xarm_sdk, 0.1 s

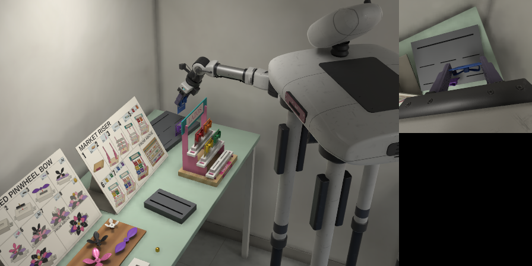R 941 313 935, 37 32 -87, 66 -76 0, 59. Base. Camera -1135 778 2113, 81 -22 -54, -26 -97 0
arm.set_servo_cartesian([940.6, 312.5, 935.0, -179.9, -29.4, 40.9])
arm.set_gripper_position(455)
base.move(0.0, 0.0, 0.0)

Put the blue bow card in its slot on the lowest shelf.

arm.set_servo_cartesian([906.9, 308.2, 976.9, -179.8, -28.7, 41.6])
arm.set_gripper_position(379)
base.move(0.2, 0.0, 0.0)
